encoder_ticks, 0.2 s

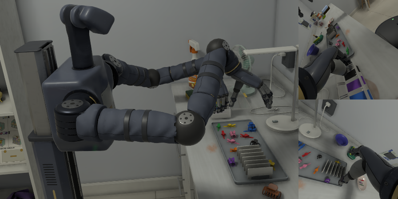R joints 87 11 -62 86 49 -102 61, 602 3 238, 0 0 -100, 100 0 0, 96, tips 15 -12 123, 21 106 124, 4 106 125, -13 107 122, -28 104 102. L joints 41 54 -24 81 95 -96 -71, 511 361 48, 0 0 -100, -8 100 0, 0, tips 15 -38 124, 20 -52 126, 4 -53 125, -12 -52 122, -28 -49 109. Torso joints 556. Base. Camera 416 -1128 753, -12 91 -39, 99 10 -8
3035,2176,1338,3031,2601,892,2740,96,15,-12,123,21,106,124,4,106,125,-13,107,122,-28,104,102,2519,2657,1771,2970,3133,953,1242,0,15,-38,124,20,-52,126,4,-53,125,-12,-52,122,-28,-49,109,556,0,0,2048

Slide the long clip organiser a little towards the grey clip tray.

3035,2177,1338,3031,2601,892,2740,96,15,-12,123,21,106,124,4,106,125,-13,107,122,-28,104,102,2504,2653,1772,3016,3131,970,1280,0,16,-49,120,20,-45,123,4,-50,123,-13,-50,122,-28,-49,109,556,0,0,2048
